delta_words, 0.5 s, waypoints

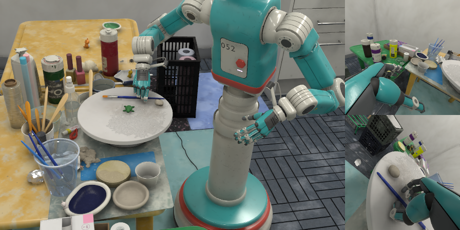R -55 716 1093, 1 100 -5, 1 -5 -100, 11, tips 11 16 72, 11 46 73, 4 29 49, -7 26 44, -14 26 39. L 199 641 865, -78 53 34, 37 -4 93, 63, tips 10 8 81, 14 -69 82, 3 -70 83, -8 -70 80, -19 -69 68. Camera 793, 2 58 82, 100 -4 0

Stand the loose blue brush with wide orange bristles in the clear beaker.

R right 0 close 10t500506500i500491500m500500500r500500500l500500500 L right 0 tipaway 0
